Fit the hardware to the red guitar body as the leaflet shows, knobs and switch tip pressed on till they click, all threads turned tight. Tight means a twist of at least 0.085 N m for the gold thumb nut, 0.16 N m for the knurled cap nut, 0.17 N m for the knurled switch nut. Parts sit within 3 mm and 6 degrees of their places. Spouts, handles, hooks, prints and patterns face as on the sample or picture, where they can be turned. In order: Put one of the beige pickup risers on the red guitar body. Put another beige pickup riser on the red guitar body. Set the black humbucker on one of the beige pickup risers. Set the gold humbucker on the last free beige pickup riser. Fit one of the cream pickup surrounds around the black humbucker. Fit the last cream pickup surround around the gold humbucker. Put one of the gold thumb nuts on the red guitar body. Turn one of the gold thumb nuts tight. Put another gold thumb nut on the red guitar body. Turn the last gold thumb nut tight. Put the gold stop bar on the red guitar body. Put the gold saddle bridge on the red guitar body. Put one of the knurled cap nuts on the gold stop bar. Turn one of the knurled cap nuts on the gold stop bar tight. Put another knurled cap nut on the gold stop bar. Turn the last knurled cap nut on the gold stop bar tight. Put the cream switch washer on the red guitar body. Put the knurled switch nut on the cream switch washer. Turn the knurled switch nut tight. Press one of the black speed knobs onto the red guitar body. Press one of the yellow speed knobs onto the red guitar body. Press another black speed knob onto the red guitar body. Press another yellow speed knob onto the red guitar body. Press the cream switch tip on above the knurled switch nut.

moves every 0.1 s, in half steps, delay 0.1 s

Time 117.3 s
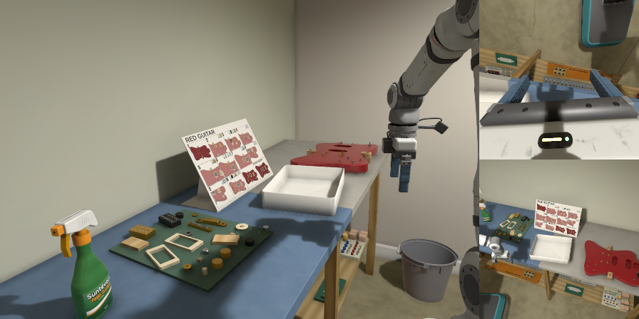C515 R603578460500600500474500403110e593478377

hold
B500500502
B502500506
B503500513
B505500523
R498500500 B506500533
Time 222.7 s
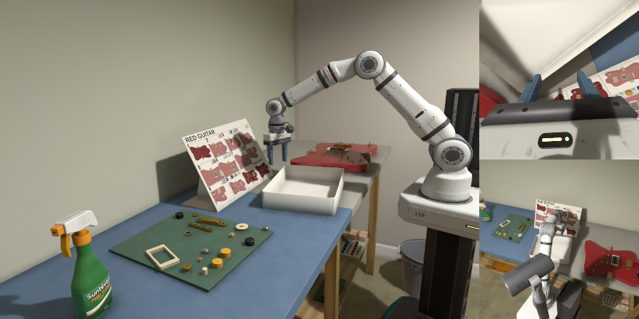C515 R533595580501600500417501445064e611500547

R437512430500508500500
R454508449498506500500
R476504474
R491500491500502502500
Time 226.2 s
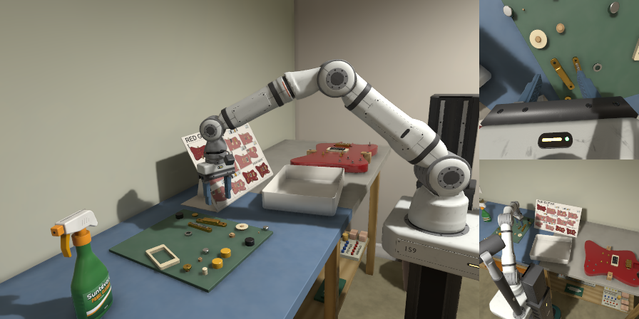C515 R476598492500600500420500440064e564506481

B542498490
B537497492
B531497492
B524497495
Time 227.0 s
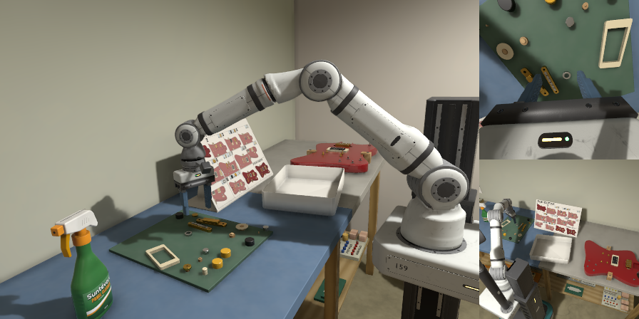C515 R463598478500600500419500442064e549506463

hold
hold
hold
R498498498 B500500500
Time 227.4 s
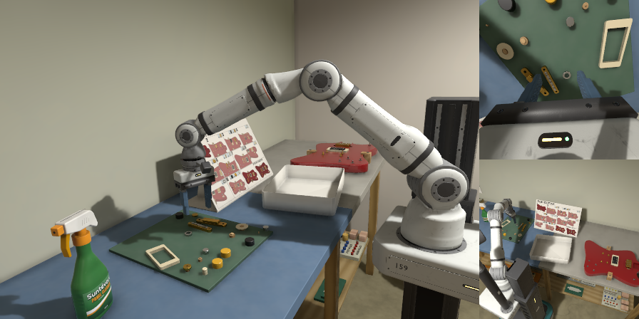C515 R463598478500600500419500442064e549506463

R489498487
R476496472
R457494453
R441494436
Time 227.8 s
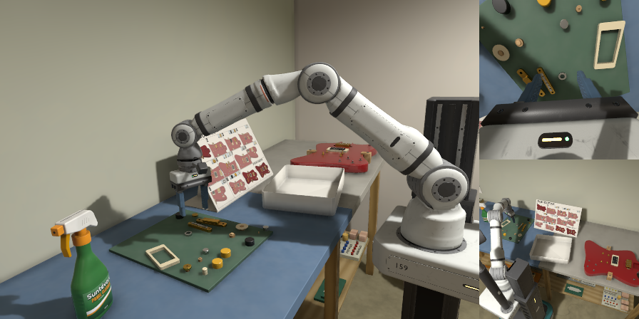C515 R460597475500600500419500442064e548508462

R430512423
R426530417
R435550427
R448558442
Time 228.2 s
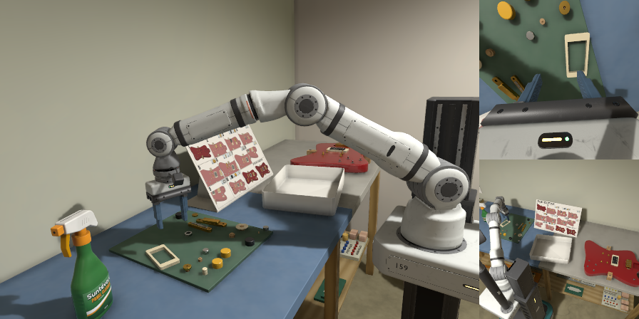C515 R445600459500600501419500442064e538520455

R469556466
R485544483
R496524494
R498510498
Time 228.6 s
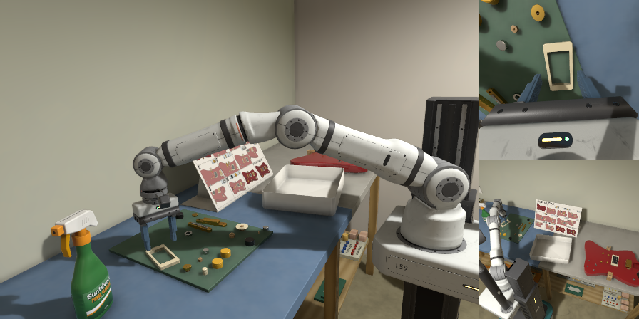C515 R439611453500600500419500442064e531533451

hold
hold
R500508502
R502520502
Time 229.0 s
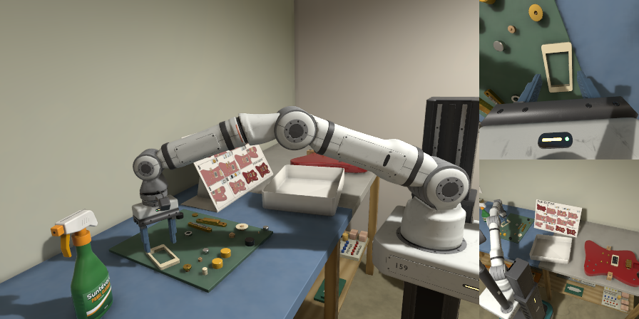C515 R439612452500600500419500442064e530533451

R502534502
R500538500
R498534500
R500524500
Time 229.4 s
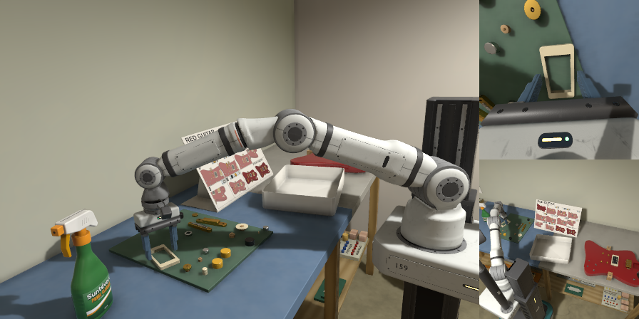C515 R439618453500600500419500442064e530535451

R500512500
hold
R500500500
hold
R500500500500500500487
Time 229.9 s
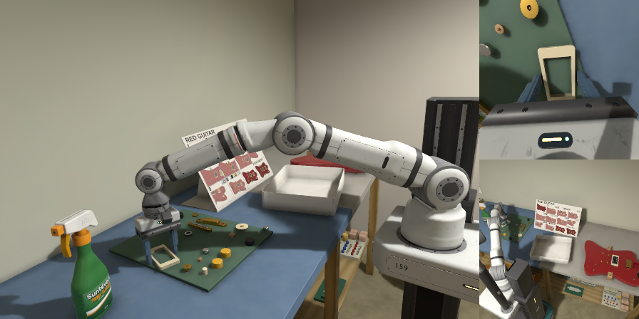C515 R439620453500600500419500442064e529537451

hold
hold
hold
hold
R500500500500500500495
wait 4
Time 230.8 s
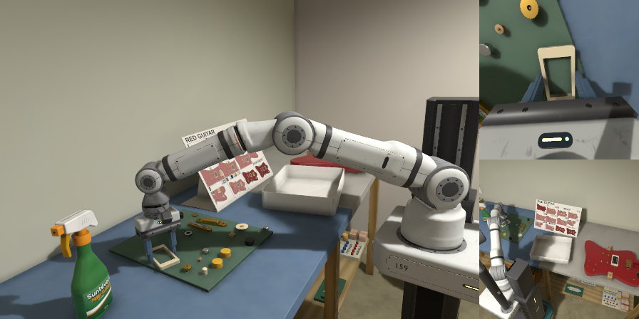C515 R439620453500600500419500442055e529537451

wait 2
R500482498
R502460502
R514438521500496500500
R529430544500494500500
R547432573500490500500
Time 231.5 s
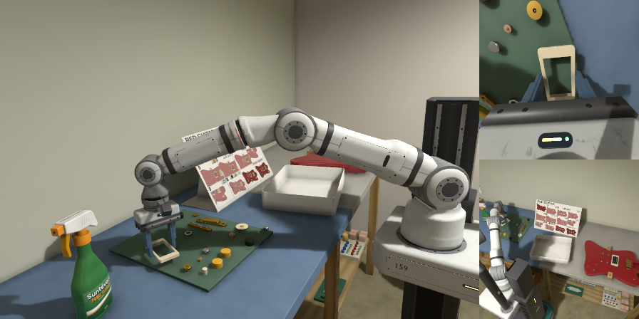C515 R440614454500600500419500441055e531533452

R561440592500490498500
R570452605500488498500
R570458607500488500500
R572464607500488500500
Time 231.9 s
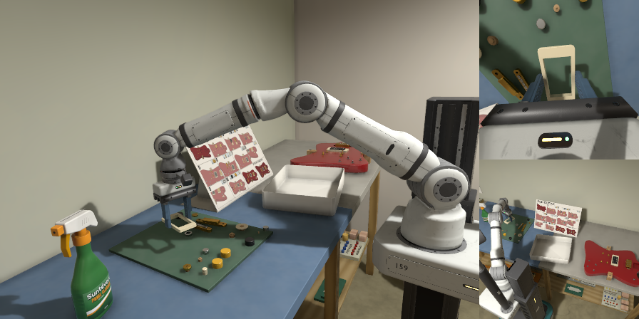C515 R451602471500600500424500435055e540517460

R572466607500488498500
R572470609500488498500
R572472609502490500500
R572474611502490500500
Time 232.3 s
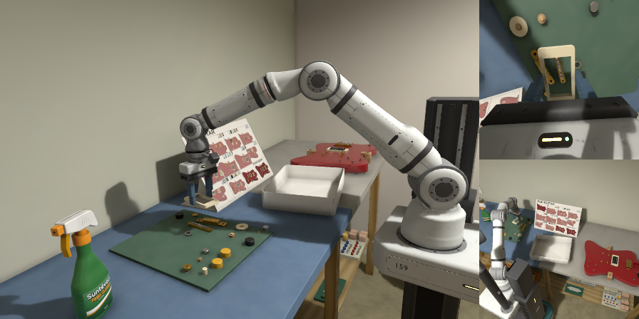C515 R466595493500600499430500429055e551505470

R572476611500488498500
R572482611500488498500
R572488611500488500500
R574494611502488500500
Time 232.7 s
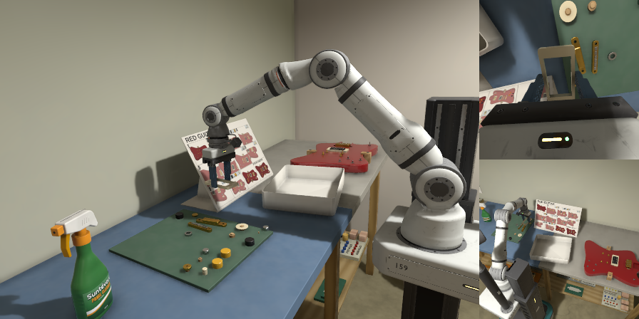C515 R481590515500600499436500423055e561499479

R574498613502490500500
R572502613502490500500
R572506611500488500500
R572510611500488498500
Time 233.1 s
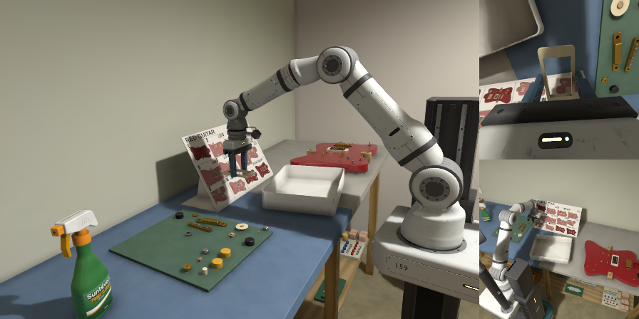C515 R496589538499600500442500419055e568498488

R572512611500488498500
R572514611502488500500
R572516611502490500500
R572514613502490500500
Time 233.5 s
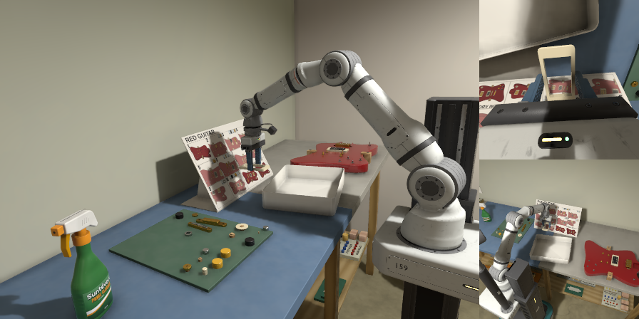C515 R511592561500600499449500414055e573501499

R572514611500488500500
R570514603500488500500
R563514594502490500500
R550510577502492500500
